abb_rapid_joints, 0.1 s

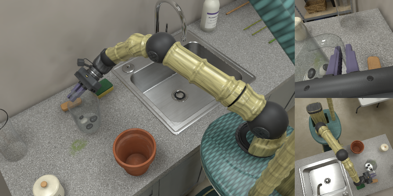R joints -19 68 -4 64 82 65 52, 656 385 1053, -4 90 -44, 100 5 2, 9. Torso joints 812. Camera -103 558 1911, 51 -37 -78, -61 -79 -2
MoveAbsJ [-19.0,68.2,-4.1,63.9,82.3,64.7,52.1], vmax, fine, tool0;
g_MoveTo 9.3;
Set_torso [811.9];

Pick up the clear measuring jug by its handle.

MoveAbsJ [-20.6,66.8,-3.7,61.1,78.4,68.1,50.8], vmax, fine, tool0;
g_MoveTo 0.0;
